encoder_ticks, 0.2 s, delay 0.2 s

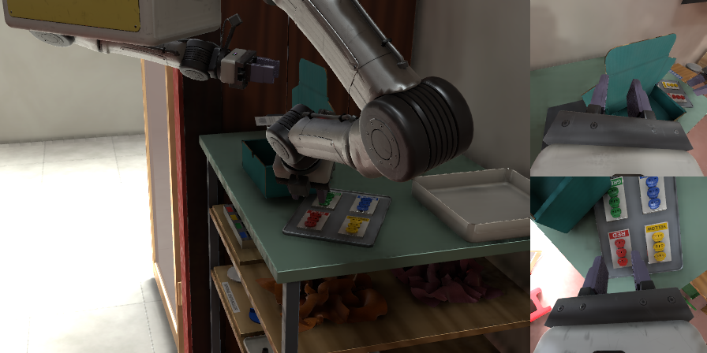R joints -35 53 -32 136 -17 -53 -123, 210 -251 84, 59 12 -80, 20 -98 0, 38. L joints 48 35 -84 99 -1 13 -133, 478 -15 220, 24 -97 -8, -97 -23 -10, 31. Torso joints 477. Base. Camera -815 -748 563, 80 46 -37, 50 -86 1
1648,2648,1681,3598,1856,1447,649,38,2596,2452,1097,3170,2039,2199,536,31,477,0,0,2048

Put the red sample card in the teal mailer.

1648,2651,1682,3598,1859,1448,649,38,2860,2352,856,2951,1850,2497,578,31,477,0,0,2048
